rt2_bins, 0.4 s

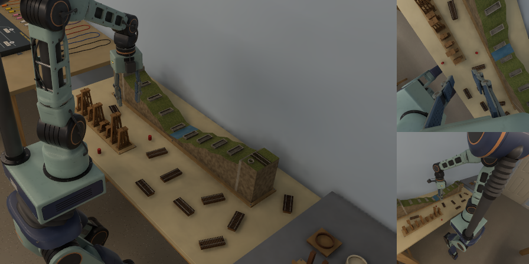R 332 116 241, 0 -1 -100, 97 -25 0, 54. Base. Camera -370 -1013 1112, 54 58 -61, 76 -65 6

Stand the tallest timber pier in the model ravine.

0 124 183 87 128 128 174 156 128 128 128
